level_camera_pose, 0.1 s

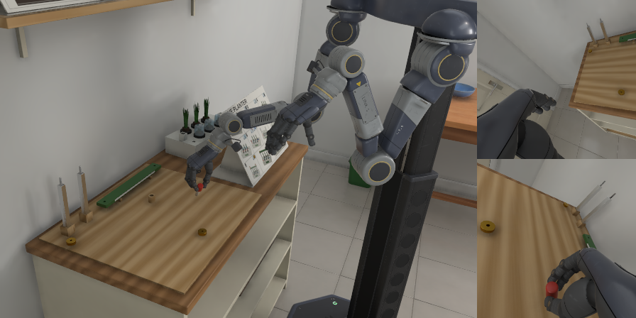R -94 757 1300, -2 100 -1, -87 -2 -48, 15, tips 15 30 125, 24 61 126, 6 59 126, -10 43 57, -22 41 52. L 154 450 997, 0 100 0, 94 0 35, 96, tips 15 12 123, 21 -106 124, 4 -106 125, -13 -107 122, -28 -104 102. Base. Camera 835, 2 45 89, 100 -5 0
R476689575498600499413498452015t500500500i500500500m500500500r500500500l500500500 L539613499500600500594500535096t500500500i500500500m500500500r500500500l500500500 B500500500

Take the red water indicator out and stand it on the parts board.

R478689570507599486415499448000t501510498i499495499m500495498r500500499l501500501
